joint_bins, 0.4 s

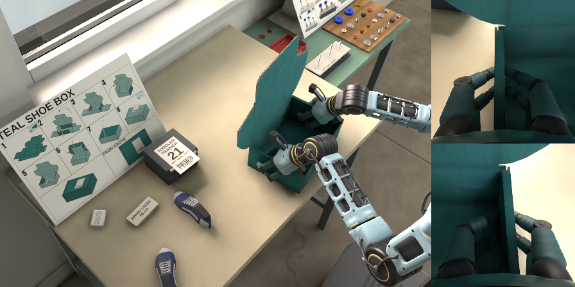R joints 4 7 -28 102 -14 -73 119, 516 -130 815, 60 -9 -80, -2 -100 9, 7, tips 19 -11 128, 19 13 130, -19 12 130, -19 -11 128. L joints 3 4 -27 104 -14 -74 118, 508 111 819, 59 4 -81, 2 -100 -4, 6, tips 18 8 129, 19 -14 130, -19 -12 130, -19 10 128. Torso joints 732. Base. Camera 197 792 1866, 36 -50 -79, -80 -60 1

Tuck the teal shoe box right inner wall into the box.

125 132 133 133 141 133 123 0 128 128 128 128 128 128 128 128 128 128 128 128 127 129 128 128 128 131 128 0 128 128 128 128 128 128 128 128 128 128 128 128 128 128 128 128
